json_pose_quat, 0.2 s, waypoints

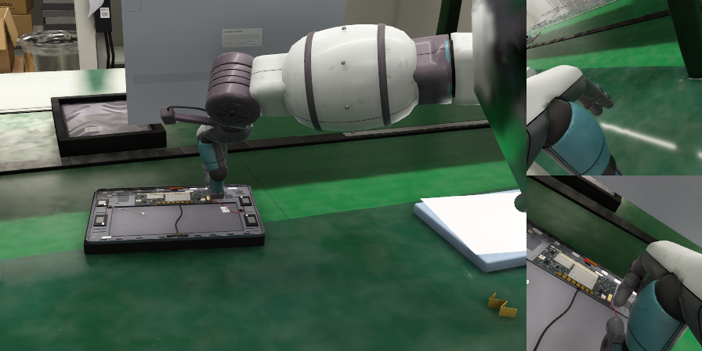R 727 -702 63, -1 0 -100, 56 -83 0, 6, tips 24 39 133, 27 78 136, 9 54 92. L 782 -119 249, 0 0 -100, -100 0 0, 119, tips 22 14 152, 30 -130 154, 6 -130 154. Camera 272 118 534, 36 -83 -42, -91 -42 5
{"right": {"position": [0.727, -0.702, 0.063], "rotation": [0.001, -0.956, -0.293, 0.004], "gripper": 0.006, "thumb": [0.024, 0.039, 0.133], "index": [0.027, 0.078, 0.136], "middle": [0.009, 0.054, 0.092]}, "left": {"position": [0.782, -0.119, 0.249], "rotation": [0.000, 0.707, -0.707, 0.000], "gripper": 0.119, "thumb": [0.022, 0.014, 0.152], "index": [0.030, -0.130, 0.154], "middle": [0.006, -0.130, 0.154]}}

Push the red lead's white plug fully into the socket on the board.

{"right": {"position": [0.707, -0.671, 0.095], "rotation": [0.002, -0.956, -0.294, 0.006], "gripper": 0.020, "thumb": [0.024, 0.028, 0.133], "index": [0.026, 0.089, 0.136], "middle": [0.009, 0.054, 0.093]}}
